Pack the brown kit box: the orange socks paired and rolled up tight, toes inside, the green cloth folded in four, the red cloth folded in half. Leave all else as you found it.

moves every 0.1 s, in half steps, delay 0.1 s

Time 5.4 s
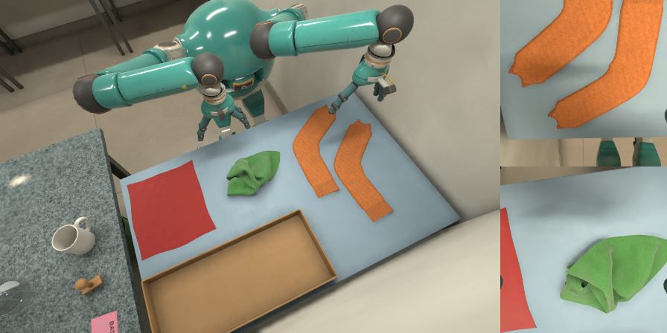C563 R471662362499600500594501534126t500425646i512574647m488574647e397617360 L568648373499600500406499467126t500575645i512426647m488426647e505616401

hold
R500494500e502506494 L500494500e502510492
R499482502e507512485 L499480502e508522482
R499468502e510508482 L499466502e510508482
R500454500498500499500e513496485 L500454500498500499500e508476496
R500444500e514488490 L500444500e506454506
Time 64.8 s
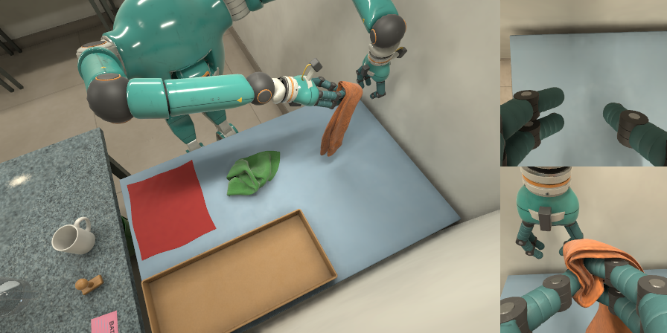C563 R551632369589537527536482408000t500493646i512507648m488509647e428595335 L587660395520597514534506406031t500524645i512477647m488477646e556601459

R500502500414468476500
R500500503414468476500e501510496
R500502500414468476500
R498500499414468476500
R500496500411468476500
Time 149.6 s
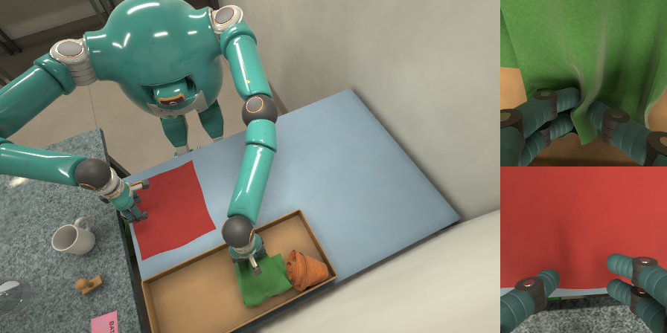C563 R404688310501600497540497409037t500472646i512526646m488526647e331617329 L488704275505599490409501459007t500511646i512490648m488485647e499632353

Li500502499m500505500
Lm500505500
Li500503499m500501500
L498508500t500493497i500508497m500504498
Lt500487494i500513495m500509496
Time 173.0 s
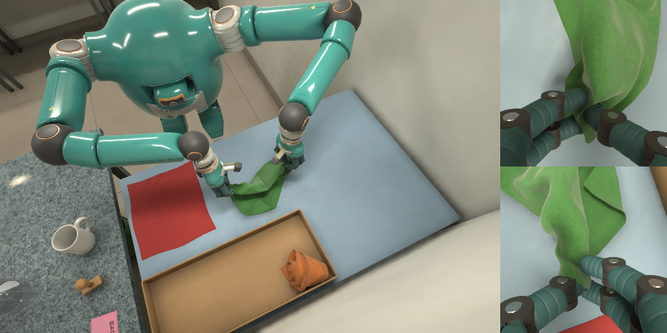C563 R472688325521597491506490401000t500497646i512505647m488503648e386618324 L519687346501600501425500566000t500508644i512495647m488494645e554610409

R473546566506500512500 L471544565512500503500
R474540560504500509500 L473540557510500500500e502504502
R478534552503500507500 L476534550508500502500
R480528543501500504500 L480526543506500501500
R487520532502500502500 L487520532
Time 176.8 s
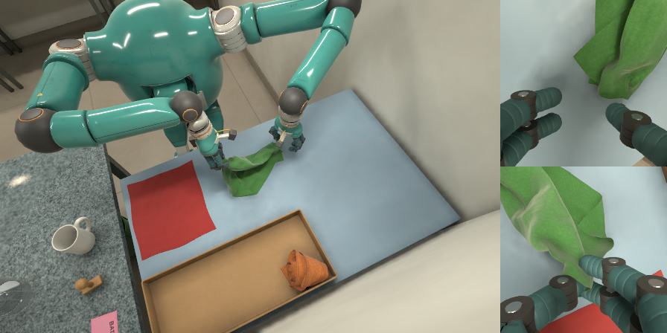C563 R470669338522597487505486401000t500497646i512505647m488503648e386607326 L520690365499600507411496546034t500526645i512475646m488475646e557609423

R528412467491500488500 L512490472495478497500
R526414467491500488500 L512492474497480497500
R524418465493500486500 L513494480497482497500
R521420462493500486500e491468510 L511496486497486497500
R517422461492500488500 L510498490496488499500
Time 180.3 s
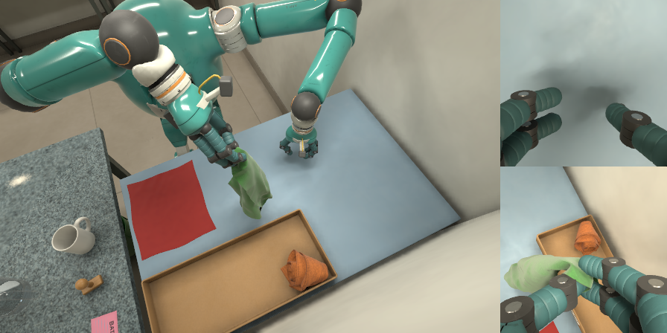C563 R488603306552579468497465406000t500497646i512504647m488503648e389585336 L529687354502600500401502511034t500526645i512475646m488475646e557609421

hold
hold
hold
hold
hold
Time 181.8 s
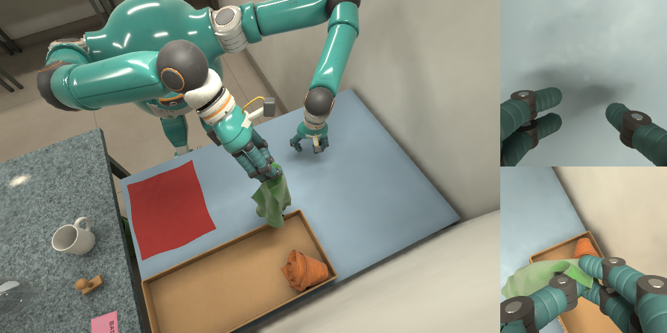C563 R506612302554577467495463407000t500497646i512504647m488503648e405591341 L539687358502600500400502497034t500526645i512475646m488475646e557609427

R492554525505500507500 L511498505
R468560540506500512500
R454566547508500512500
R452566551509500512500
R454564549509500514500
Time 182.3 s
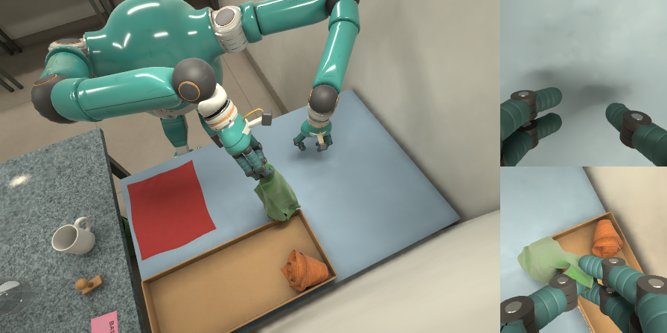C563 R500629312548583470498468405000t500497646i512504647m488503648e400595336 L541687359503600500400502494034t500526645i512475646m488475646e557608429

R456564549509500514500e471504485
R454566551509500514500
R454564551511500515500
R454564551511500515500
R454562549509500514500
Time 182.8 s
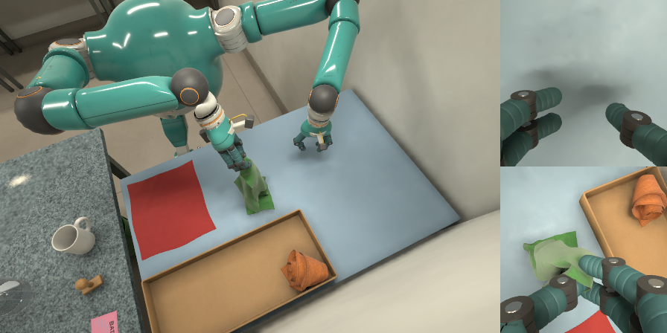C563 R487646326536591478501476403000t500497646i512504647m488503648e392597331 L541687359503600500400503494034t500526645i512475646m488475646e557608429

R454564549509500516500
R454564549509500516500
R454566549509500514500
R453566547509500512500
R453566545509500512500
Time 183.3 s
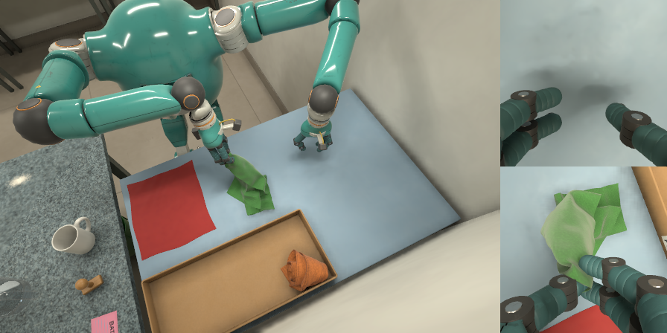C563 R474664340524596485504484401000t500497646i512505647m488503648e388602328 L541687359503600500400503494034t500526645i512475646m488475646e557608429

R453566545507500514500
R455566545507500514500
R457564544508500512500e501518496
R463560537508500510500e503520497
R468556532506500510500
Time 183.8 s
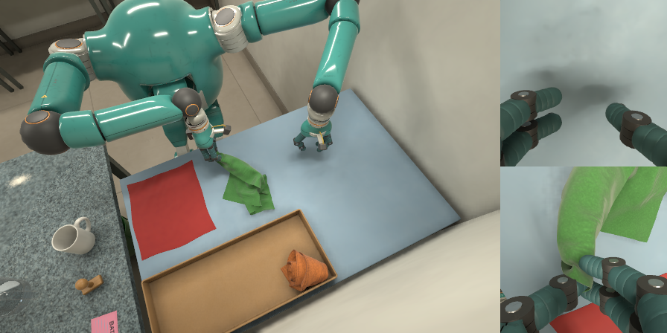C563 R461682352513599492505491401000t500497646i512505647m488503648e387608326 L541687359503600499400503494034t500526645i512475646m488475646e557608429

R471554530505500507500
R476546525503500505500
R481538520503500505500
R487526513503500505500
R494512507
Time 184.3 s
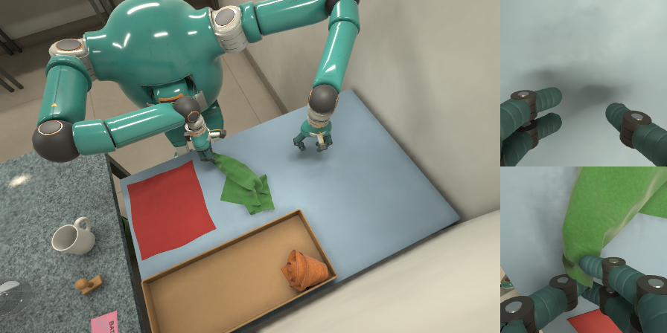C563 R454695359507600495506495400000t500497646i512505647m488503648e388615325 L541687359503600500400503494034t500526645i512475646m488475646e557608429

hold
hold
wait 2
L485500495500496500500
L467500484500492500500t500496499i500503499m500503499
L445498473500490500500t500498500i500502500m500502500e495496452
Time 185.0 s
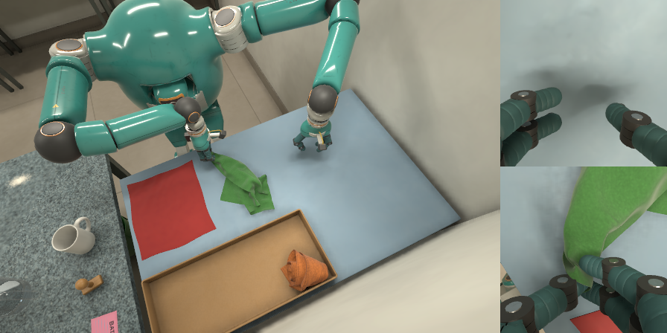C563 R454696359506600496506496400000t500497646i512505647m488503648e388616325 L541687359503600500400503493034t500526645i512475646m488475646e557608429

L426498465500486498500t500496499i500503499m500503499
L417496459500484498500t500500501i500500501m500500501
L417498459500482500500t500497500i500502500m500502500
L417496459500482502500t500501501i500499501m500499501
L415496460500482500500
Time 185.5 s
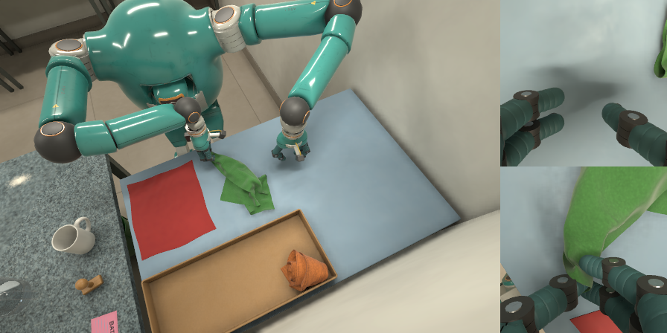C563 R454696359506600496506496400000t500497646i512505647m488503648e388616325 L520686349503600501402503479029t500523645i512477646m488477646e555609411

L415496458500484500500
L415498458500484500500e463500420
L415498458500482500500t500501500e458496423
L415496458498482502500e453498426
L417498461498482502500e448502429
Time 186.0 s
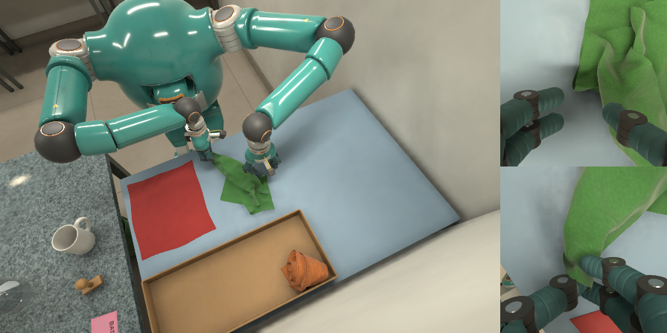C563 R454695359506600496506496400000t500497646i512505647m488503648e388616325 L497685338503600502407503463030t500524646i512476647m488476647e546609389

L417498461500484500500e444504430
L417498459500484500500e439504433
L421500461500484500500e441504442
L435512469498488500500e449508454
L455528480498492500500
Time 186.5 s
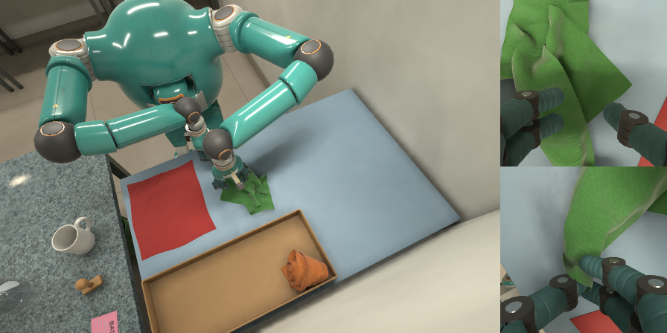C563 R454695359506600496506496400000t500497646i512505647m488503648e388616325 L474685327503600502414503449031t500525646i512476647m488476647e530610371

L476540488500496502500
L493550496
L498542498
L498528498
L500514500
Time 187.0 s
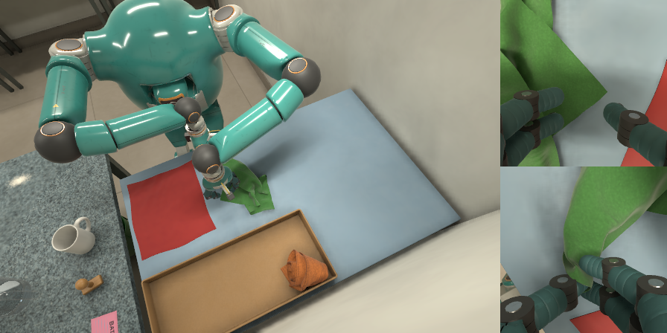C563 R454696359506600496506496400000t500497646i512505647m488503648e388616325 L467695324502600502416503446031t500525646i512476647m488476647e524616365

hold
L500500500
hold
L500500500
L503508503
L507518504498500500500
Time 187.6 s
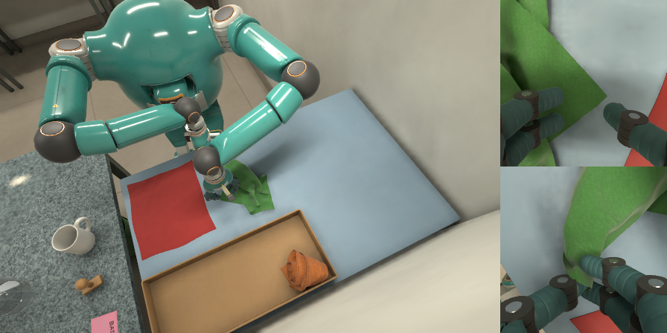C563 R454695359506600496506496400000t500497646i512505647m488503648e388616325 L467697324502600502416503446031t500525646i512476647m488476647e524617365

L509528506
L511532507
L509528506
L504520501
L500512500
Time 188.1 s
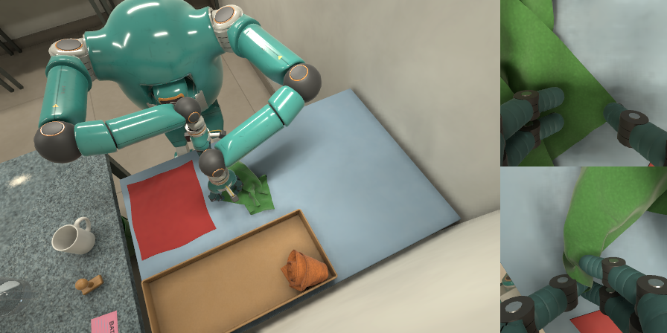C563 R454696359506600496506496400000t500497646i512505647m488503648e388616325 L469704325502600501416503446031t500525646i512476647m488476647e526620365

L500508500
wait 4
L502506502
Lt500502501
L502508502
hold
hold
Lt500496501i500505500m500505500
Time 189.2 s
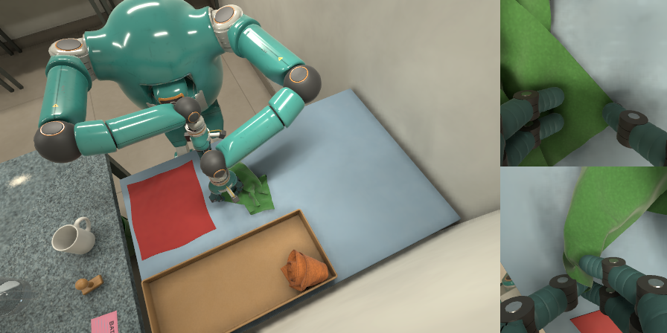C563 R454695360506600496506496400000t500497646i512505647m488503648e388616325 L469705325502600501416502446030t500524645i512476647m488476647e526621365

L502506502
Lt500496500i500506500m500505500
Lt500495500i500506500m500505500
Lt500495500i500506500m500505500
Li500506500m500505500
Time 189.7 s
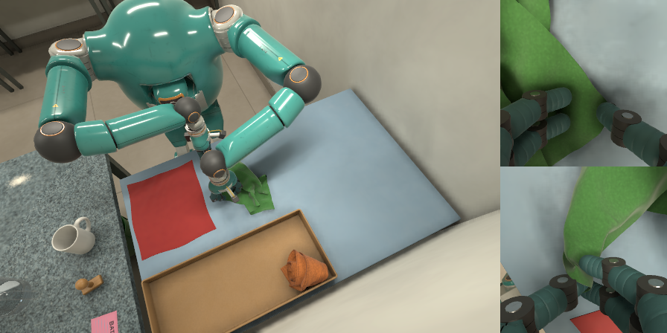C563 R454696359506600496506496400000t500497646i512505647m488503648e388616325 L469705325502600501416502446018t500518645i512483647m488483647e526621365

Lt500496501i500506500m500506500
L502508500t500496501i500506500m500506500
Lt500496501i500506500m500506500
Lt500496501i500506500m500506500
Lt500496501i500506500m500506500
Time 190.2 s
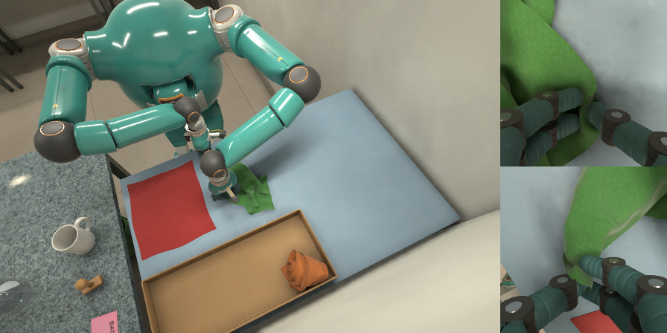C563 R454695360506600496506495400000t500497646i512505647m488503648e388616325 L469705325502600501416502446002t500510645i512492647m488491647e526621365

L503506503t500495500i500506499m500506499
Lt500500499i500507499m500507499
Lt500498499i500503499m500503499
L502508500t500491496i500508496m500508496
Lt500484493i500512494m500511494
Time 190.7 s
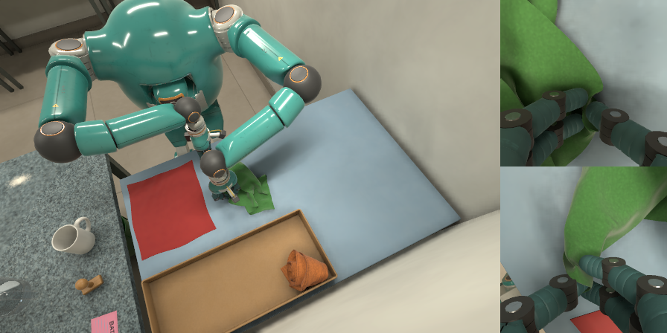C563 R454695360506600496506496400000t500497646i512505647m488503648e388616325 L469705325502600501416502446000t500510646i512495648m488494648e526621365

Lt500480490i500515492m500515492
Lm500515493
hold
hold
R500488498 L502496502
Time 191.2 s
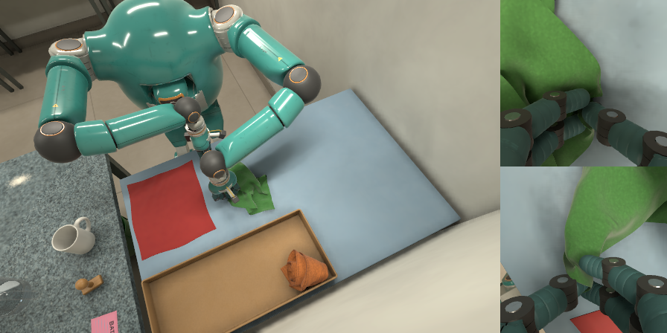C563 R454695359506600496506496400000t500497646i512505647m488503648e388616325 L469705325502600501416502446000t500508645i512496646m488495646e526621365

R501474496 L502488502
R503456497 L500472500
R501444494 L500462500t500485492
R501436494 L500456500i500507496
R503434495 L500454498
